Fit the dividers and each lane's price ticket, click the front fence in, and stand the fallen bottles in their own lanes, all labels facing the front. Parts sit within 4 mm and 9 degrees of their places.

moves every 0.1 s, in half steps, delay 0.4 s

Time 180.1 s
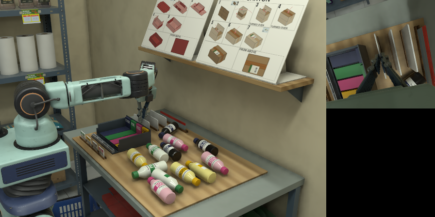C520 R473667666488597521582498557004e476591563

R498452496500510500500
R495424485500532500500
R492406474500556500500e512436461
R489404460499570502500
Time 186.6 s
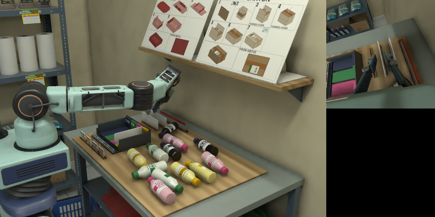C520 R485658670466580550582499557030e480599552

hold
hold
hold
R500500500500500500470
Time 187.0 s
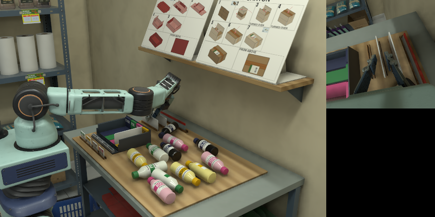C520 R485668670466580550582499557030e480605552

hold
hold
hold
hold
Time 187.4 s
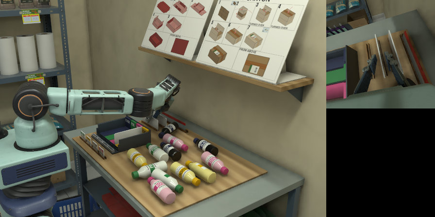C520 R485669670466580550582499557030e480606552

hold
hold
hold
R500488500
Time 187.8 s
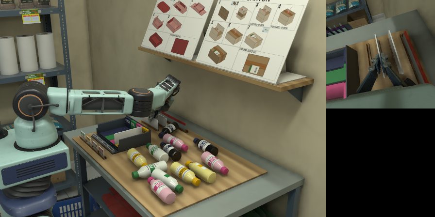C520 R485669670466580550582499557003e480606552

R498468499500502500500
R496442495500514500500
R490418489500534500500e522444436
R482404480500550500500
R474398473500558500500e514392427
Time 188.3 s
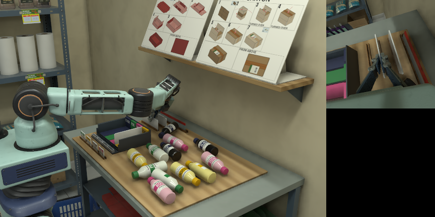C520 R485668670466580550582499557003e480605552

R465410465501560503500e500378442
R455436459501558503500e486376454
R448456452501556503500e475384468
R439472442498556503500e475410480
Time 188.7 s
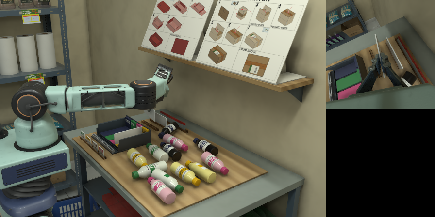C520 R483652668480580557593498536003e484592541

R436488435498556503500e478438494
R433504433501560503500e479454515
R428520430501566503500e479466546
R429536431499568502500e481482577
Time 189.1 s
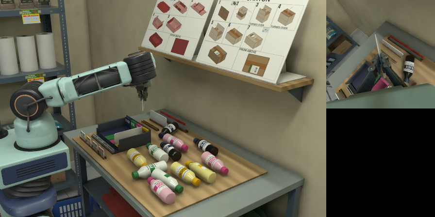C520 R476638661504579561600497497003e481566530

R440554440499564502500e481506601
R456558457499554502500e482522599
R471550471499540502500e484526579
R484532483499524502500e489520549
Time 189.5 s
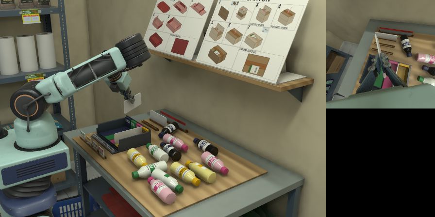C520 R460636644532578554587499450003e477554533

R494516491e497514520
hold
hold
hold
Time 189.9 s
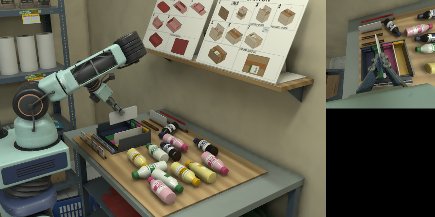C520 R450647635551577538561499421003e473557551

R500520500498502499500
R500540500
R502554501
R501556498
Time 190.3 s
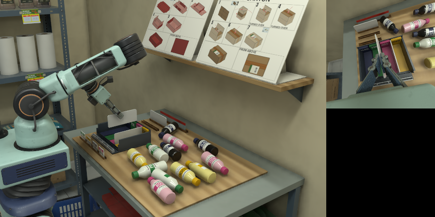C520 R450649633552578536557499418003e473558554

R500548500
R500538500e505530510
R500530500
R498522499
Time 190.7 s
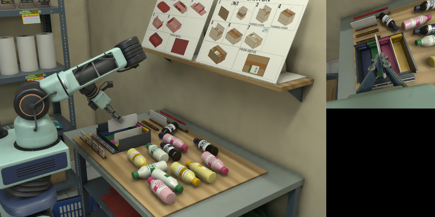C520 R450654634553578534556498417003e473562557

R498512499
R500504500
hold
hold
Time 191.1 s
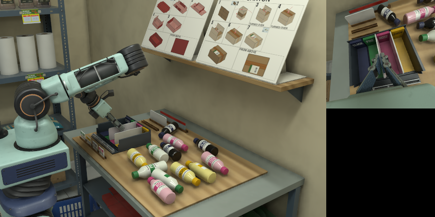C520 R450665634552578535557499418003e474569560

R500500500
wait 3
R500500500500500500524
hold
hold
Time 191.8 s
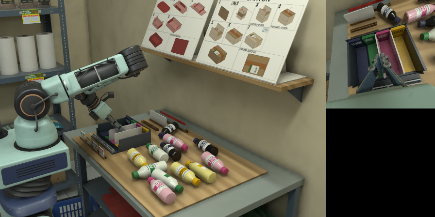C520 R450666633552578535557499418003e474570561

hold
hold
hold
R500492500
R500474500
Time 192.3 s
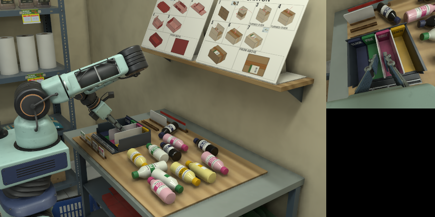C520 R450666633552578535556499417027e474570561

R502450501500496500500
R504428505500488500500
R513412510498476499500e503438434
R521400520498458499500e506434403
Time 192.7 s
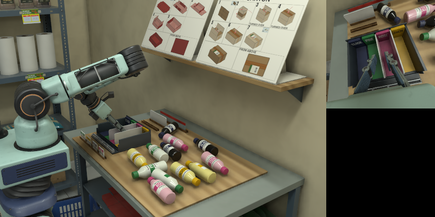C520 R450666633552578535557499418030e474569560

R529400529498442496500e505442384
R538416537498430492500e505462384
R546444544499426490500e507488404
R550468549500428488500e509500428
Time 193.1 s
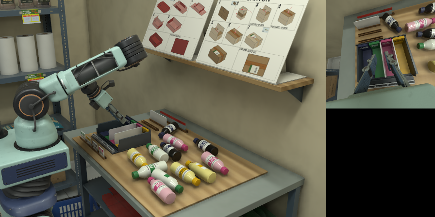C520 R451651635549578539564498423030e473558551

R549484546501432487500e504504458
R544496543503438488500
R542502542503442488500
R544510539503446488500
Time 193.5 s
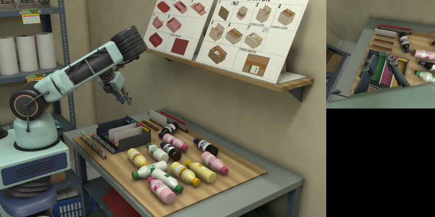C520 R458634642529578556592493462030e475549528

R548526544501446487500
R552542548500446488500e537624535
R551564550501454491500e525616555
R551586547499466495500
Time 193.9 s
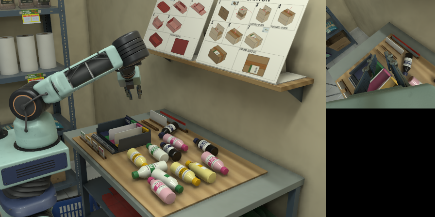C520 R468632652506576564598485508030e477554523

R554588549497478498500
R558574554494486506500
R557554553491492511500
R547528543491496511500
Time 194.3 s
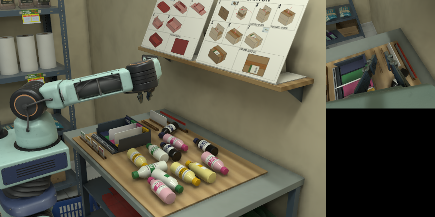C520 R479641662486577563587479545030e484578530

R530508528493500507500
R514500511
hold
hold
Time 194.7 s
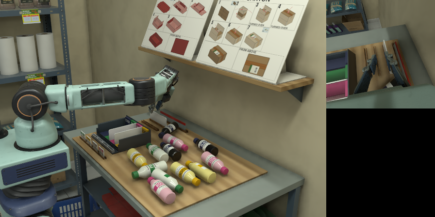C520 R491657673474579556581486557030e481595550

hold
hold
R502520501
R502542501500502500500
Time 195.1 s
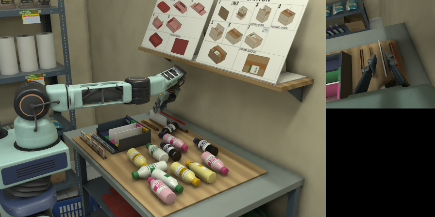C520 R494658676471579553581491558030e477596559

R499552502
R500546500e496528502
R502526501e496520502
Re499506502
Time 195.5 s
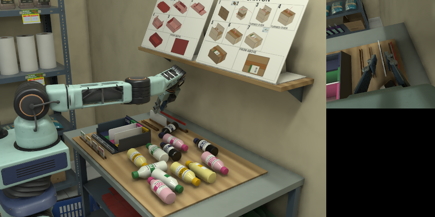C520 R495660676471579554581491557030e477597559

hold
hold
R500500500500500500470
hold
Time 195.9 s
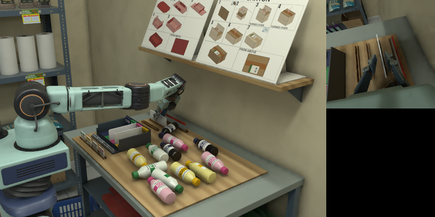C520 R495669677471579554582491557030e477602560

hold
hold
hold
hold
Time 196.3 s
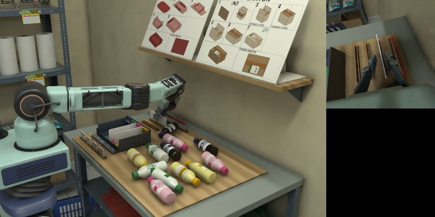C520 R495669677472579554582491557028e477602560

R500496500
R498478499500502500500
R497452498500508500500
R491424492497526501500e523444451
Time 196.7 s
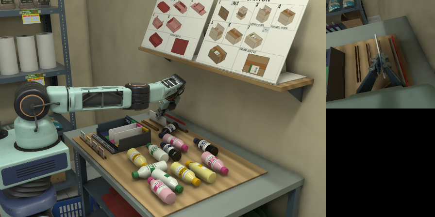C520 R495669677472579554582491557003e477602560

R481404489498544503500e527416430
R466408479500552504500e518390432
R452422471500556504500e501368437
R444444468500552504500e481364462
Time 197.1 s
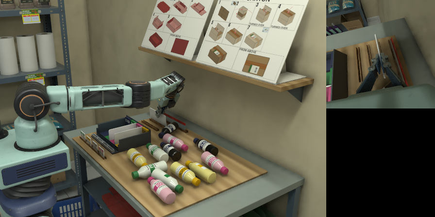C520 R494664677473579555583491554003e478599558

R438468467499548506500e463368484
R436484463499546506500e448374501
R435490460500542504500e439388512
R435494460500540504500e450424516
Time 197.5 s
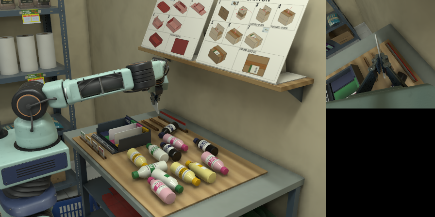C520 R488645672495579561598491519003e481575543

R434498462500542504500e465452516
R429502459500544504500e469468523
R415506451500554504500e463470538
R408512444501562505500e458480561
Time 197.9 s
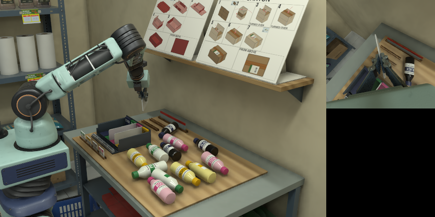C520 R475639664514578560599493485003e471547542

R411528446502566504500e459500583
R427540455501560503500e465518591
R450544470500544504500e476530577
R474534482499528502500
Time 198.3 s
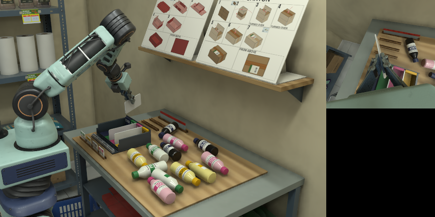C520 R460639655532578553588496453003e463538547

R492520490499514502500
R497506498
hold
hold
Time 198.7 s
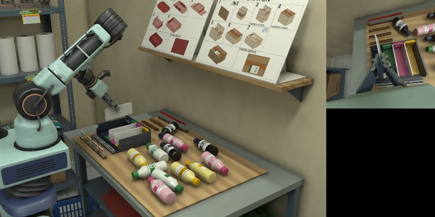C520 R444646646550578538562499421003e456540564

R499514502
R499530502500502500500
R499542502
R500546500
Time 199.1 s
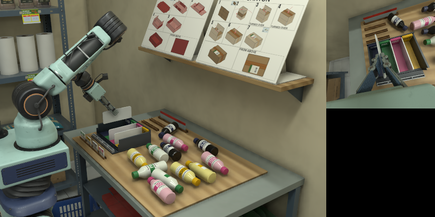C520 R443648644552578535557499418003e455542567

R500544500
R500542500
R500534500e508530514
R500524500
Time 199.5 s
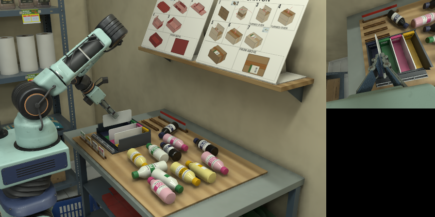C520 R442654645552578534556499417003e455546571

R500518500
R500516500
R500510500
hold
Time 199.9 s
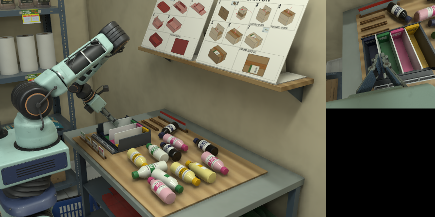C520 R443662645552578534556499417003e456552575

hold
R498502499500500500524
hold
R500500500
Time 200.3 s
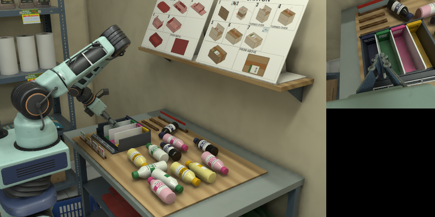C520 R443666645552578534556499417003e457555576

hold
R502496501
R500478500
R500458500499498502500
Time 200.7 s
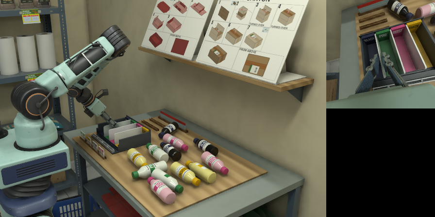C520 R442666645553578535556499417019e457555577

R498442496495486504500
R491438492490472508500
R476456478486454512500e519450418
R460480466479438515500e526464415
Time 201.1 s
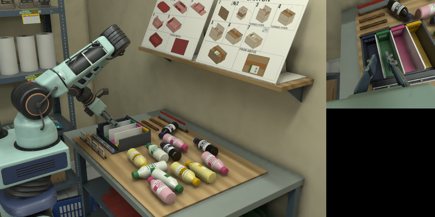C520 R442665645552578535556499417030e456554576

R453494457473430517500e522474422
R448500454472428516500e520486437
R445502455472430511500e520500456
R448504454470430507500e523516477
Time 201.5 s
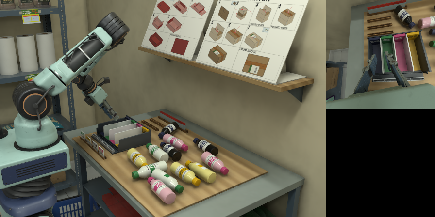C520 R440653642540583538572497431030e458542562

R452510456469428505500e524532498
R457520460469428500500e520540521
R461532464470430496500e513546543
R468540469472434492500e506546555
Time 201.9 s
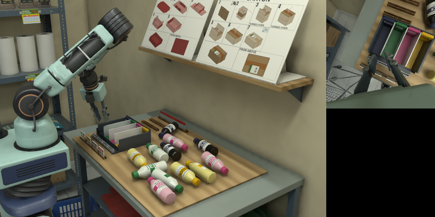C520 R429652633512594533597496477030e462538549

R479536478476448493500e499538551
R485526486484462495500
R494514494492480498500
R499506497
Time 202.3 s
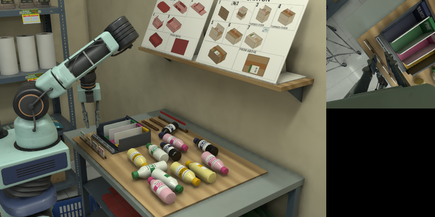C520 R419656624499599513595497530030e467546552

hold
hold
R499516502
R498532503
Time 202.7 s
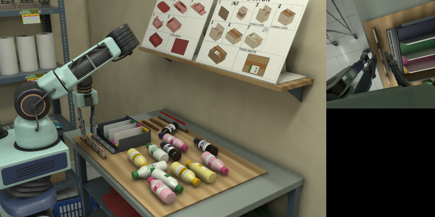C520 R416662620501600500582499557030e466552560

R499540502
R499536502
R500522500
hold
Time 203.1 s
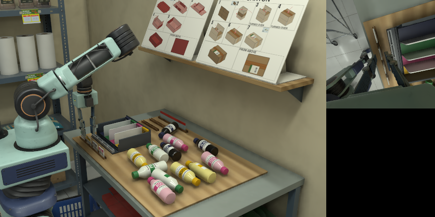C520 R416664620501600500582499557030e466552561

hold
hold
R500500500502500501470
hold
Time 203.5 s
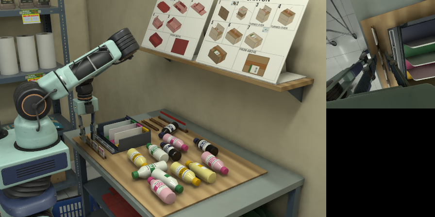C520 R416671621501600500582499557030e466556564

hold
hold
hold
hold
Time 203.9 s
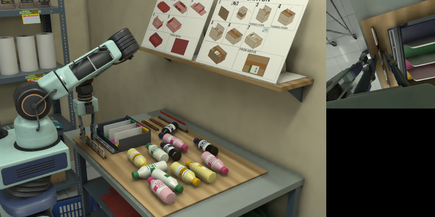C520 R416671621501600501582499557028e466556564

R500496500
R500476500e501490491
R508458495e503480476
R542462474e516476444
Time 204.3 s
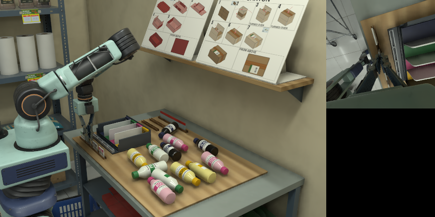C520 R416671621501600501582499557003e466556564

R580478450e529480414
R598490440500500500500e533486400
R596498439e526492403
R577500451e516496423
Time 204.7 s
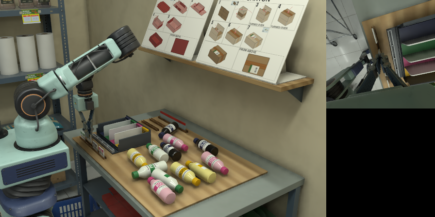C520 R417665620501600501582499557003e467553561

R552500468e509496451
R528500484e504498479
hold
hold
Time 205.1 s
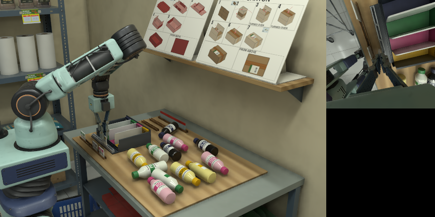C520 R438663607500600501582499557003e473550540

hold
R500510500
R502520501
R502522501499500502500
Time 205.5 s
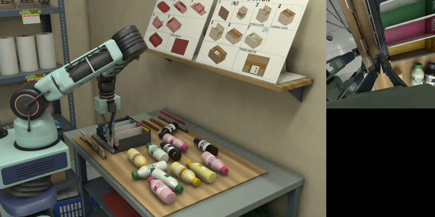C520 R443663604501600501582499557003e474550533

R500518500
R500516500
R500516500
R500510500
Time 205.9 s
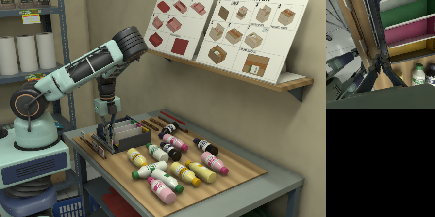C520 R443666604501600500582499557003e475551534

hold
hold
R500502500500500500524
hold
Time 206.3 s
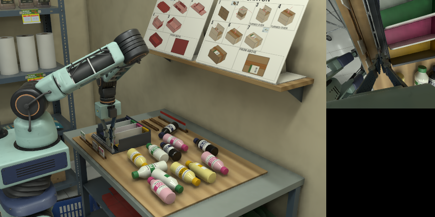C520 R443669604500600500582500557003e475553536

hold
hold
hold
hold
R500486500
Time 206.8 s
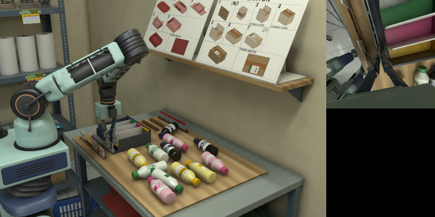C520 R443670604500600500582500557013e476553536

R500464500
R489450484e487470471
R472452455e484462457
R463474442e483466462
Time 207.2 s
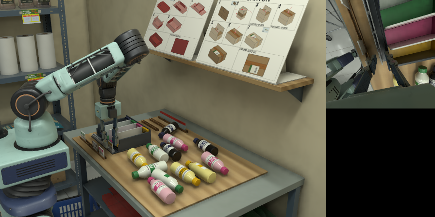C520 R443670604500600500582500557030e476553536

R467506450498500499500e493486481
R481522470
R491514488
hold
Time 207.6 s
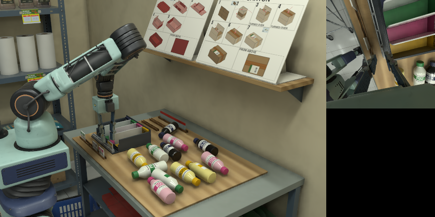C520 R440661600500600500582500557030e473547530

hold
hold
R499516502500502500500
R499532502
